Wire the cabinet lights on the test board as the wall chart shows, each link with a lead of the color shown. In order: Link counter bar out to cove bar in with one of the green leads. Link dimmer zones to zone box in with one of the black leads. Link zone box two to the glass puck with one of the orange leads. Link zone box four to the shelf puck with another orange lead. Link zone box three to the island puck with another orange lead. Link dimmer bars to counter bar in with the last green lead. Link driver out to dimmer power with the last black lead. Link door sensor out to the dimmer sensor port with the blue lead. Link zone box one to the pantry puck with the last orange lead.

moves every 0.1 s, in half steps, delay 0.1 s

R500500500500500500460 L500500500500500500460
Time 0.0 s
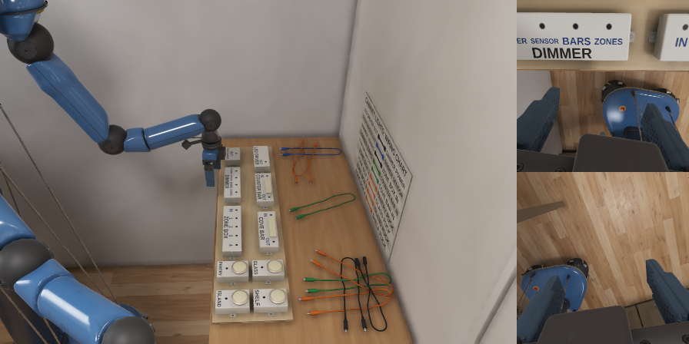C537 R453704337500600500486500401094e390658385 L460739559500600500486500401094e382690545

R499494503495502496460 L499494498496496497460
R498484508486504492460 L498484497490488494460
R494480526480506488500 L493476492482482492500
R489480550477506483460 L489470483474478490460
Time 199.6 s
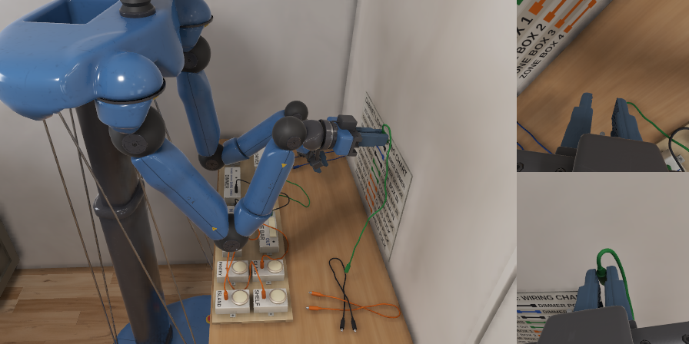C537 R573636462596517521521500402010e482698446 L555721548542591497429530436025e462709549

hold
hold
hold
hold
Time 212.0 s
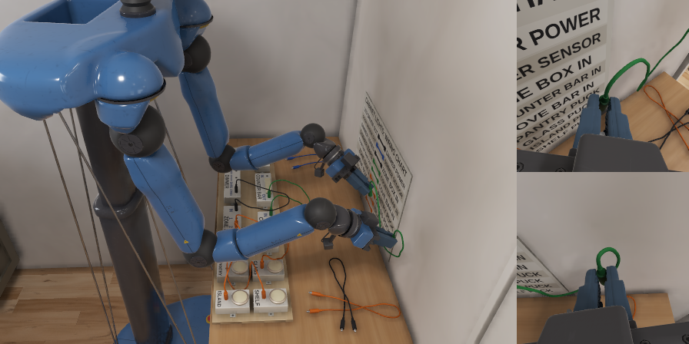C537 R586703445585551512516498401010e463706441 L582703495570551450436514425011e471708543

hold
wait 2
B499501500
B496504501
B491508503
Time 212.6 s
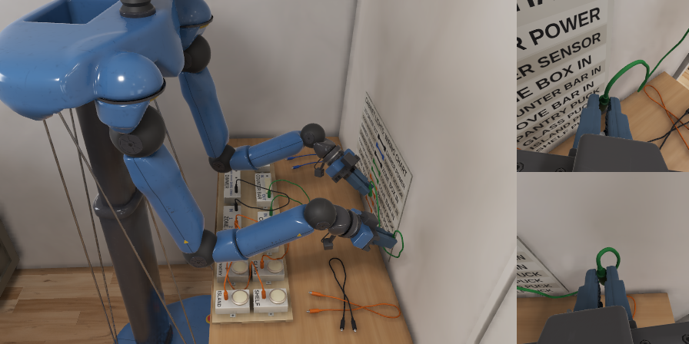C537 R586703445585551512516498401010e463706441 L582704496570551450436514425011e471708544

B486513505
B482517506
B478521507
B474524508
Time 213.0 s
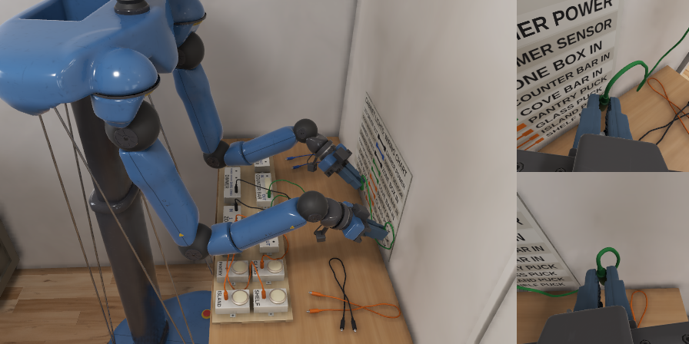C537 R582703452585552514517498401010e459706447 L577704503570551451437514424011e466708550

B470527509
B467530510
B464532511
B462534511
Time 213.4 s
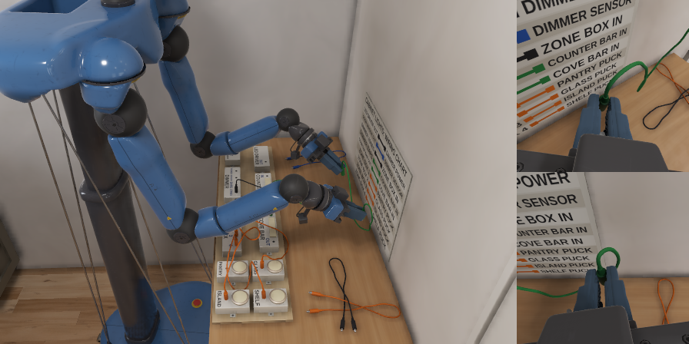C537 R570703473584552516520498402010e449706462 L564704524572551453439514422011e453708565

B461536512
B460537513
B459537513
B459537512
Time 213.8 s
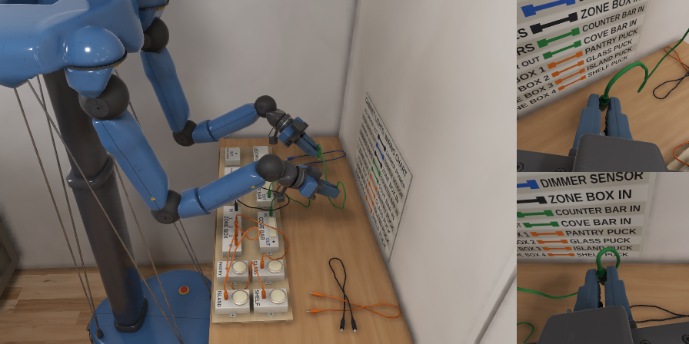C537 R557703494584551519523498403010e435706481 L549703544574551455442514420011e435708584

B460537512
B460536512
B462534512
B465532511
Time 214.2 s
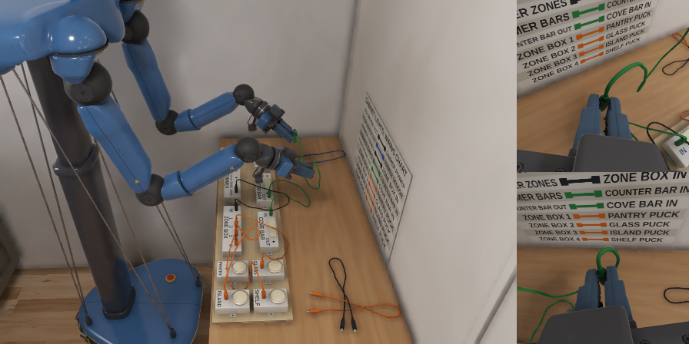C537 R539703520583551522527498404010e420706500 L529703570575551458445514418011e416708603

B467530510
B470527510
B474524509
B478521507
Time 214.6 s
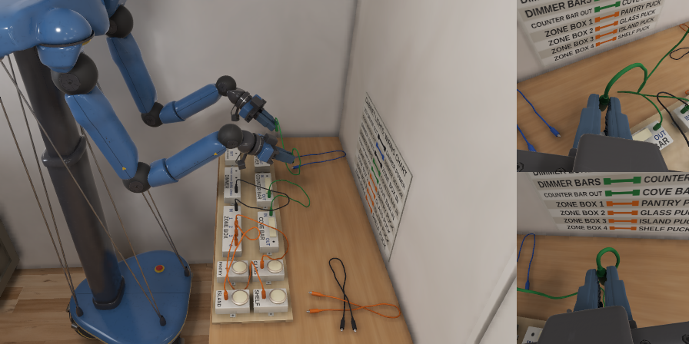C537 R528703537582551525530498405010e407706515 L516703587577551461448514416011e399708618

B482517505
B486513504
B490509503
hold
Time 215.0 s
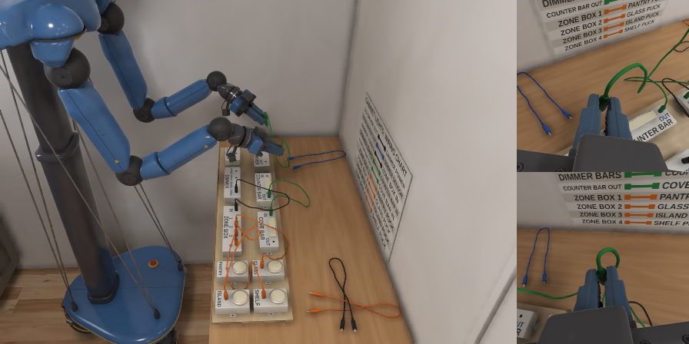C537 R519703548582551526532498405010e400706523 L506703598577551462449514415011e390708626

hold
hold
hold
hold
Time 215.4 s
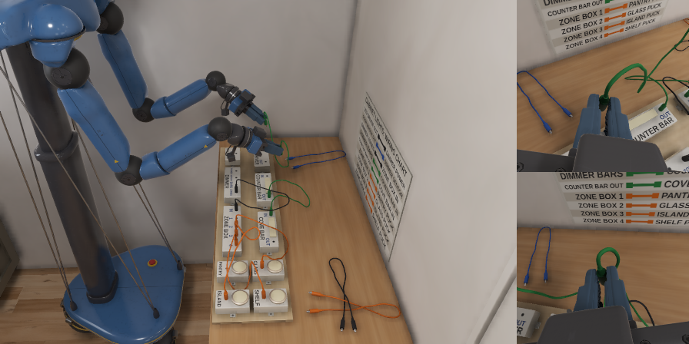C537 R519703548582551526532498405010e399706524 L506704598577551462449514415011e389708627

hold
hold
hold
hold
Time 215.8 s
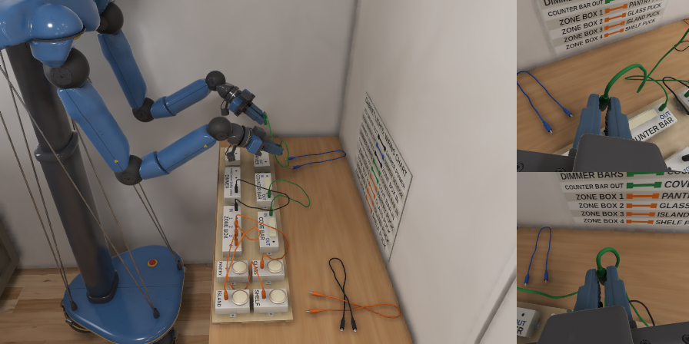C537 R519703549582551526532498405010e399706524 L506703598577551462449514415011e389708627

hold
hold
hold
hold
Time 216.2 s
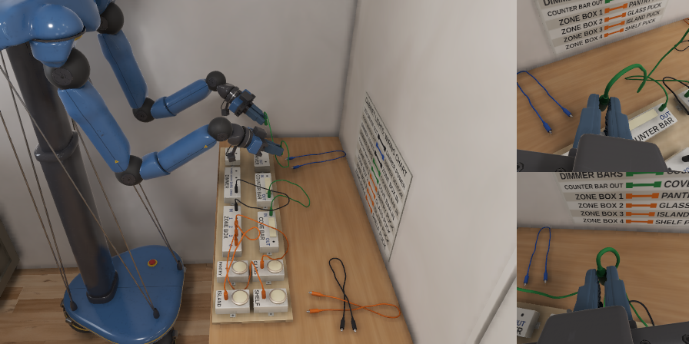C537 R519703548582551526532498405010e399706524 L506703598577551462449514415011e389708627

R495526503499502503500 L500518500500500504500
R489558509496504505500 L503542496499502507500
R470578521494504506500 L507562492500504509500
R448584534494502506500 L510574485501504513500
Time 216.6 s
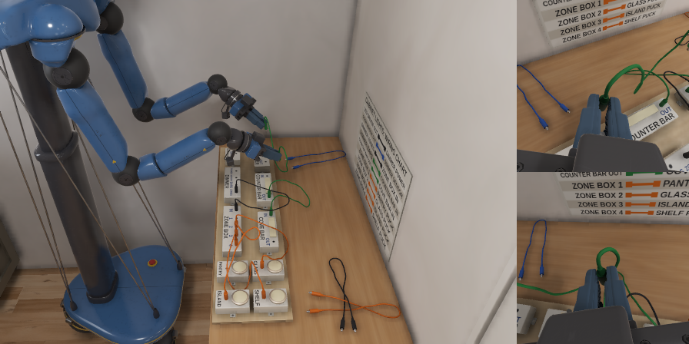C537 R517711550581554524530497405010e396707524 L507710598575554461448512416011e389708627

R425582546495498503500 L515580473499506514500
R413570553496492500500 L518582463498508513500
R406558557500490500500 L515582457497508511500
R408552556503490501500 L510580456497508511500
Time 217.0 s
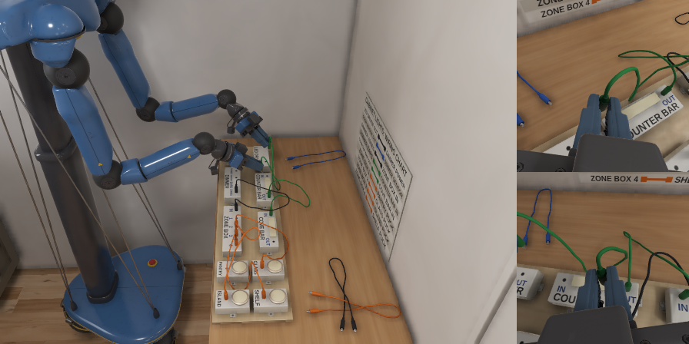C537 R500728561579556524533494406010e381709523 L510728591567561457443506418011e392707626

R417562544504492503500 L502574462497506511500
R428572526507494505500 L493568474498504508500
R448566513507496505500 L488552486
R469548506505498504500 L486536496501502502500
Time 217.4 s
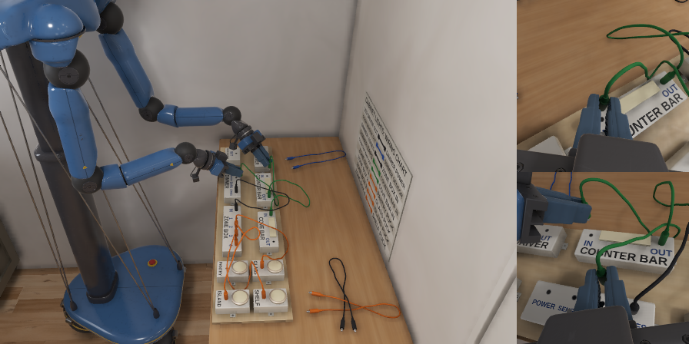C537 R482743569576557530538498407010e366710518 L510744584561564453439500421011e396705624

R485526502 L490518499
R496508500
L500500500
hold
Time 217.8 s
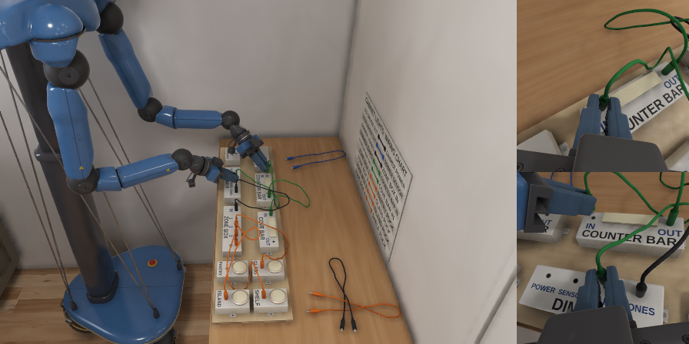C537 R480748569575558531538500408010e363709517 L509748584560564453439500421011e395706624

hold
R498504501 L499504503
R497508502 L499510503
R498512501499500498500 L499512503
R500512500 L499512503
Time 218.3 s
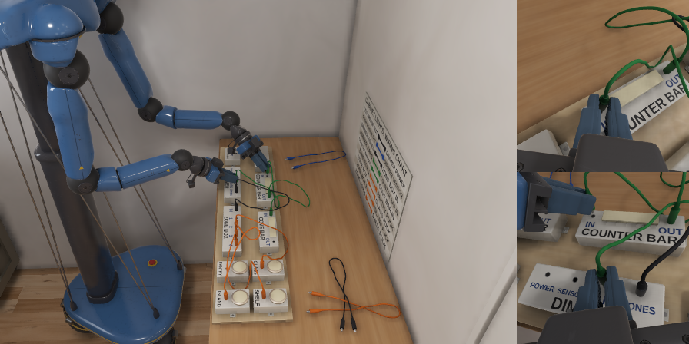C537 R479749569575558531538500408010e363709517 L509749584560565453439500421011e395706624

R497514499501500502500 L498514501
R496518497499500503500 L496518500501500502500
R495526496497500504500 L497524502502500503500
R495530496497500506500 L495530503503500505500
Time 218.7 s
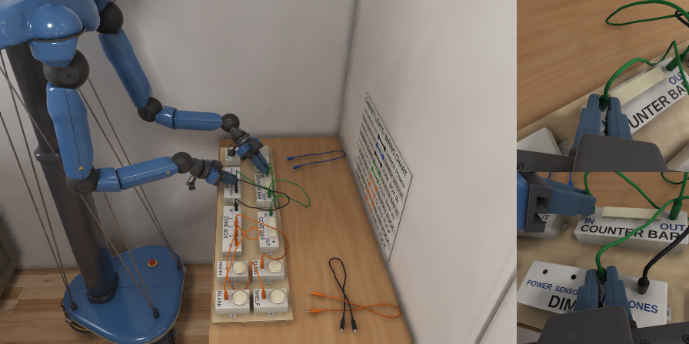C537 R479751569576557532539500408010e363709517 L509751584561564453439500421011e395706624

R495528496 L495528503
hold
hold
R502508499499500503500 L500508500502500503500
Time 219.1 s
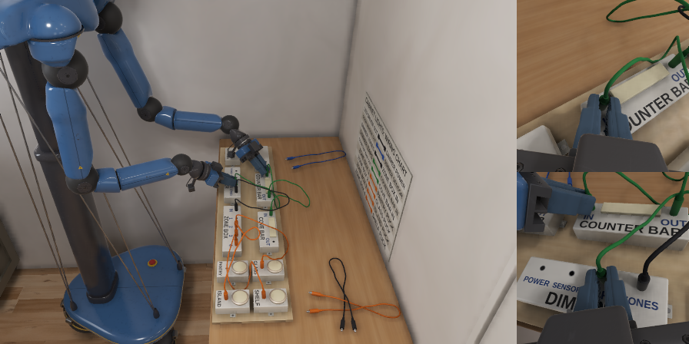C537 R479753569576557532539500408010e363709517 L508753584561564453439500421011e395706624

R503500501 L502500499501500502500
R503496501500502500500 L502496499
L502496499500500500500
R503496501
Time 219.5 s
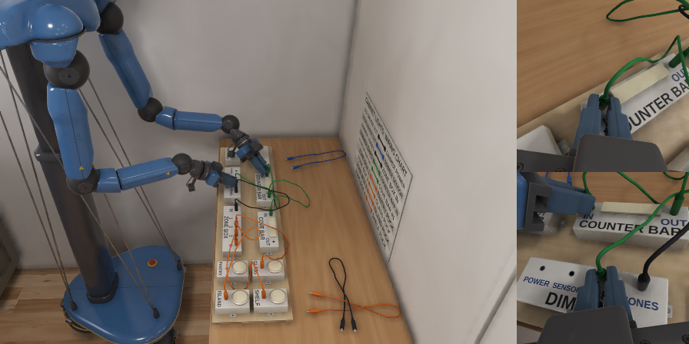C537 R479753569575558531538500408010e363709517 L508753584560565453439500421011e394706624

hold
hold
R500500500500500500500
hold
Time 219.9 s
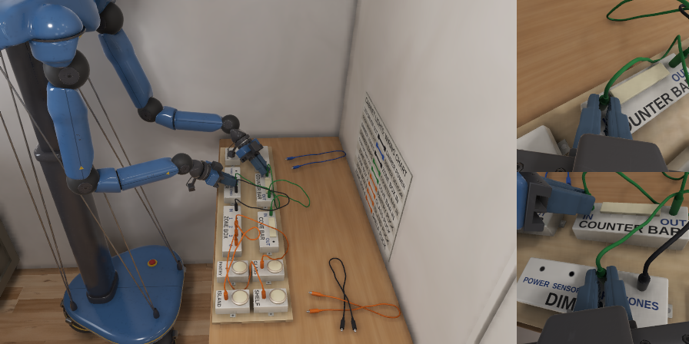C537 R479752569576558531538500407010e363709517 L508753584560565453439500421011e395706624

hold
hold
R500500500500500500510 L502496499499500498510
R500500500500500500509 L502496499499500498509
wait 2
L498502501
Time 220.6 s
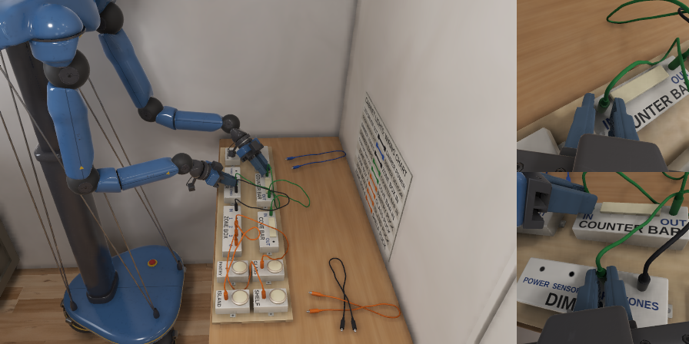C537 R479752569576558531538500407017e363709517 L509752584561564453439500421021e395706624

hold
R491496496 L495500503
R471484489 L489494509
R454470482495498498500 L481488515501500502500
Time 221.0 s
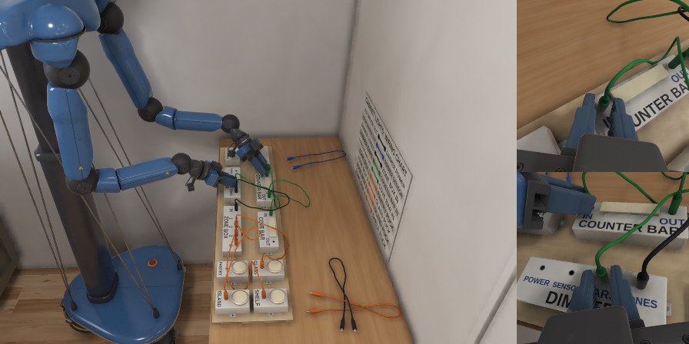C537 R478752568576558531538500407019e362709516 L508752584561564453439500421020e394706624

R452458479484494495500 L474484519
R461452476469490494500 L470478521
R484452472452486492500 L469470522502502499500
R510454465439484493506 L472460524505504497506
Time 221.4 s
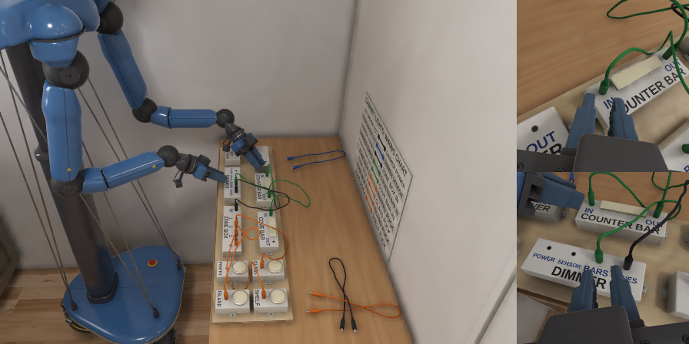C537 R468742563576560525543482411019e354707511 L502747589560565453439500421020e389707626

R528456452434490496500 L480452525511506496500
R539460439431498499500 L483448528519508497500
R549462427432504506500 L483450532520508498500
R556464419432508510500 L480456538520506498500
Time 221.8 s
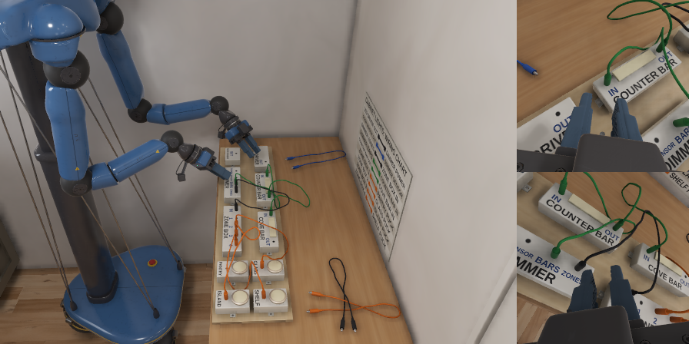C537 R475733552576565498547442434023e359709514 L497737595560568457435510425026e384709627

R554468413434514516500 L479462544521504500500
R550472408437518523500 L477466549522502502500
R544476407441520530500 L479470553520500503500
R538480408445520537500 L477474554521498504500
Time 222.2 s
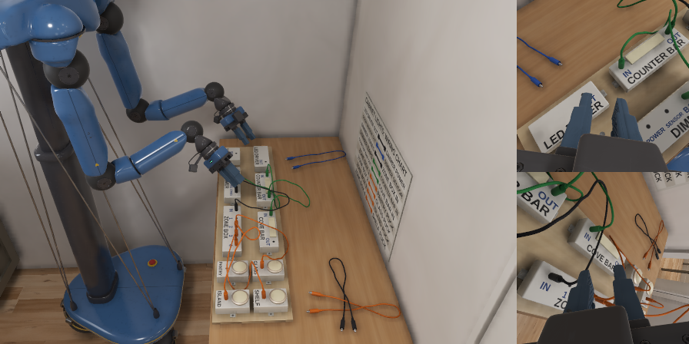C537 R486727532565565459552424462025e375710523 L492728605559574467433521429026e382709628

R532482414450520542500 L475478553520498507500
R531484419455520546500 L475480553520496507500
R530486426460518552500 L475482553521496509500
R529488436466514558500 L475484553522496511500
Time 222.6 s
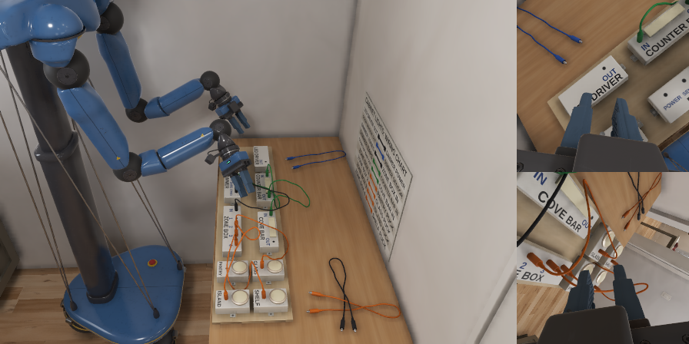C537 R493723514536561429572434480025e396706530 L487723617556581480433529431026e381709629

R526490449470510562500 L476488552521494513500
R521494463477508561500 L481490547521496513500
R513496479484504554500 L487492535521500513500
R506496490491502542500 L493496520516500512500
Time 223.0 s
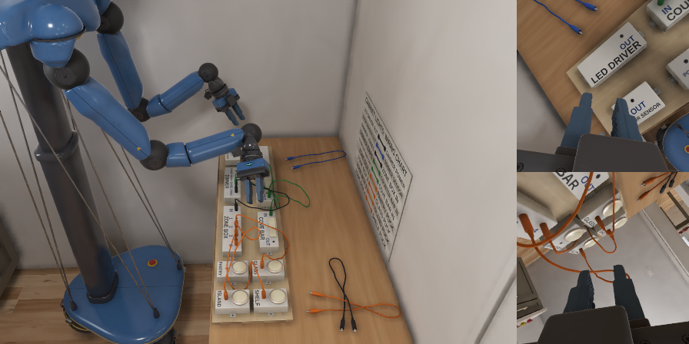C537 R498722504503553415594469485025e417697533 L482721628548588495432533434026e383709629

R501498497496500521500 L495498507508500507500
hold
hold
hold
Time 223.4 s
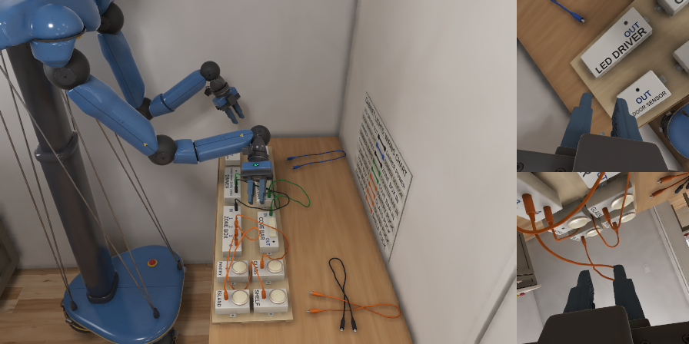C537 R498722503496550414597483485025e423693534 L481720629544590500431534436026e386708629

hold
hold
B502497500
L500500500 B505492500
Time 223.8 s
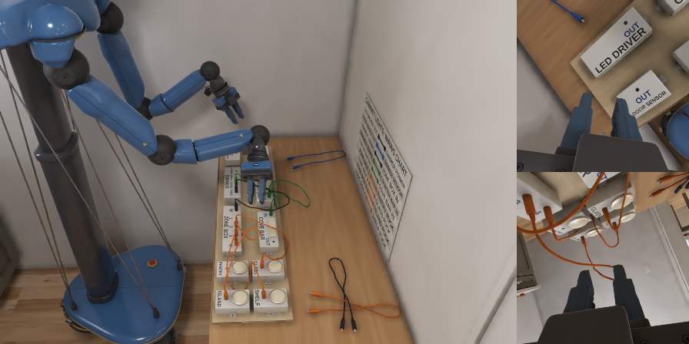C537 R498722503496550414597482485025e423693534 L481721629544590500431534436026e386708629

R501500497 B510485500
B515478500
B519472501
B522466501
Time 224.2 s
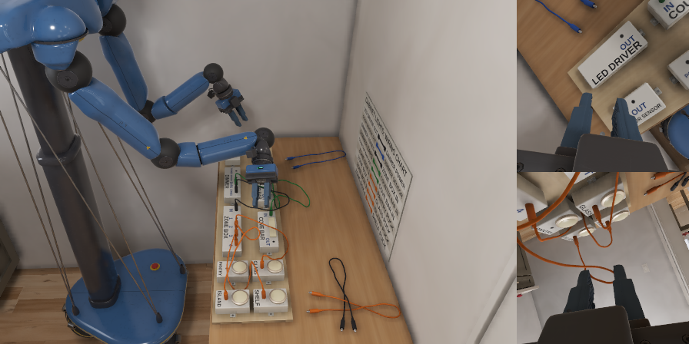C537 R503721496496550414597482485025e428693528 L486720622544590499431534436026e390708623

B525461500
B528457500
B531454501
B533451501
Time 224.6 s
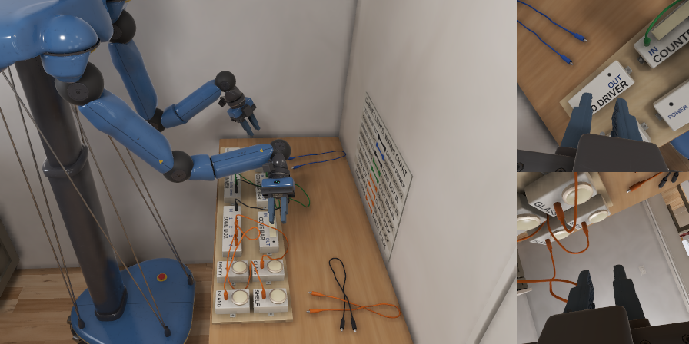C537 R516721478496550414597482485025e439693512 L498721605544590500431534436026e402708606

B534448500
B535447500
B535447501
B534449501
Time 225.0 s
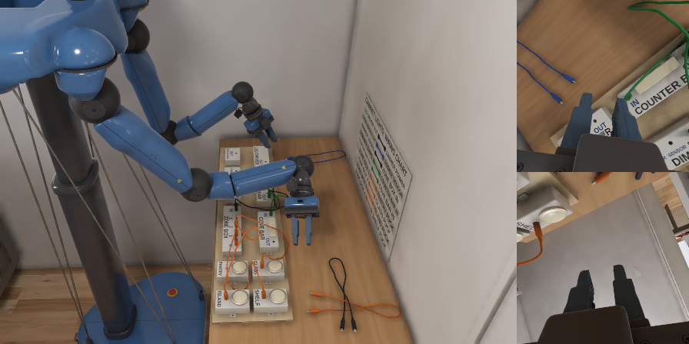C537 R533722456496550414597482486025e455693490 L515721582544590500431534436026e418708584

B533451500
B531453500
B528456501
R498498501 B526461501
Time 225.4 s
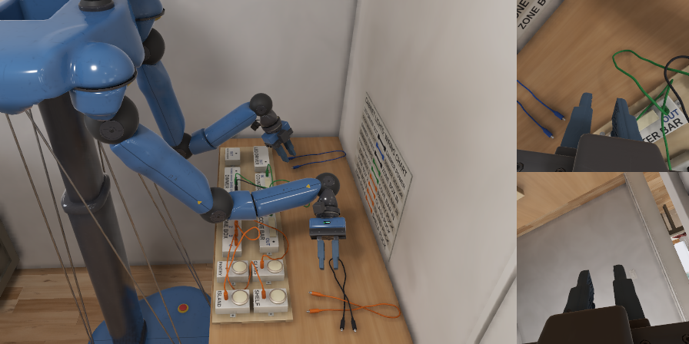C537 R546722437496550414597482486025e471693468 L528721563544590500431534436026e433708563

B523466500
B519471500
B515477501
B511484500
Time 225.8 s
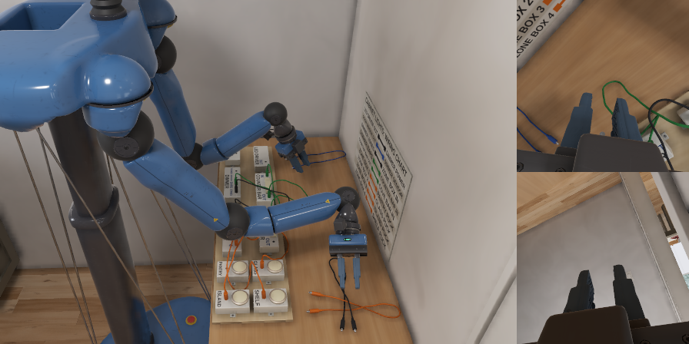C537 R559722421497551414597482486025e482693453 L540721547544590500431534436026e444708548

B506491500
hold
hold
hold
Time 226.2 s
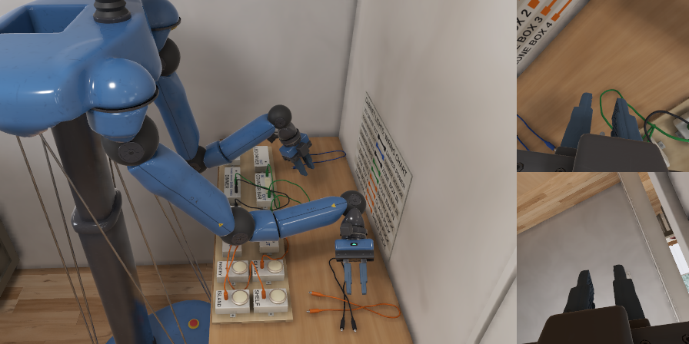C537 R561722418497551414597482486025e485693449 L542721544544590500431534436026e447708543

hold
hold
hold
hold
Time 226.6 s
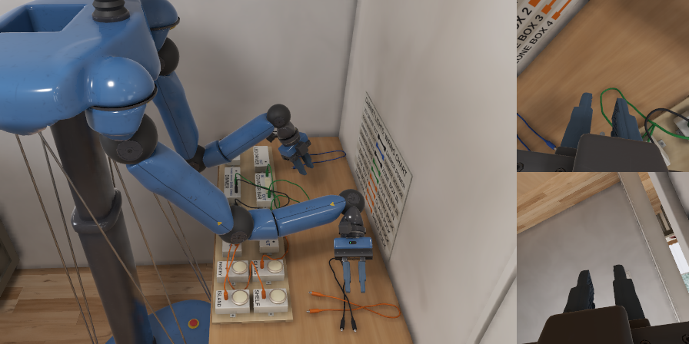C537 R560722418497550414597482486025e485693449 L542721544544590500431534436026e447708543

hold
hold
R505522518510496506500
R513552532521492513500
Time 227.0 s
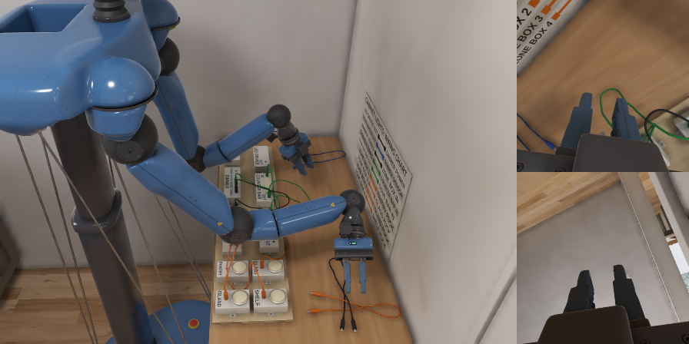C537 R561722419497551414598483486025e485693449 L542721544544590500431534436026e447708543

R519578542529486516500
R523598545534482516500
R519608538536482512500
R512606525536484507500
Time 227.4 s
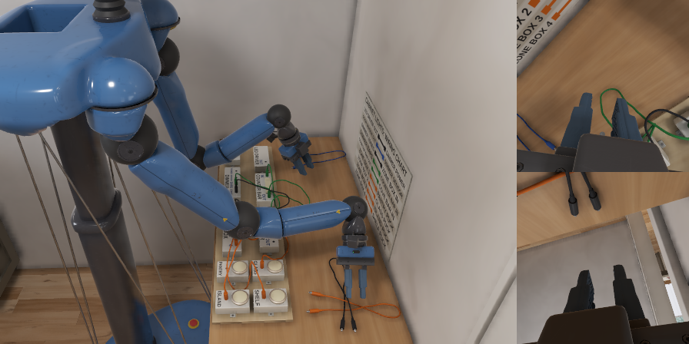C537 R565741428498569427600497495025e489690450 L542721544544590500431534436026e447708543

R507586512530490504500
R504560500522494502500
R503532496513498499500
hold
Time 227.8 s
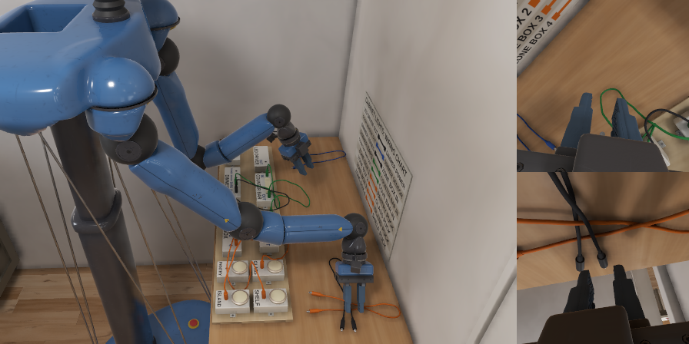C537 R566758430500581442600501501025e491689448 L542721544544590500431534436026e447708543

hold
hold
hold
hold
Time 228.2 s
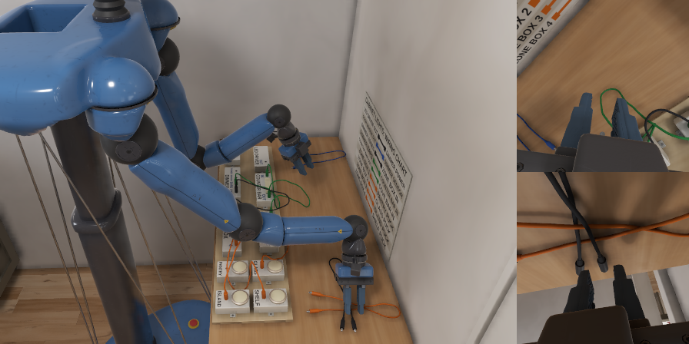C537 R566758430501582443600500501025e491689447 L542721544544590500431534436026e447708543

R498500497
hold
hold
hold
R502508495500500500494
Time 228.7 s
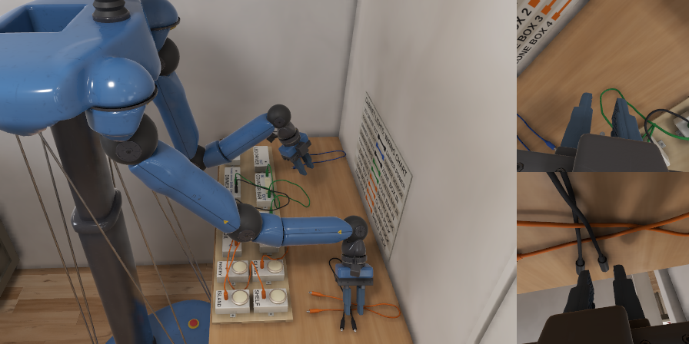C537 R566758429500582443600500501025e490689447 L542721544544590500431534436026e447708543

R504518486
R504524482
R500524484
R500516488
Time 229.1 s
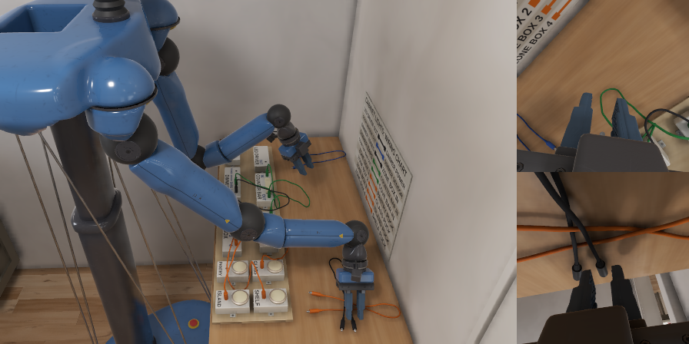C537 R567762427500582443600500501019e492688446 L542721544544590500431534436026e447708543

R501508493
hold
R499502498500500500481
hold
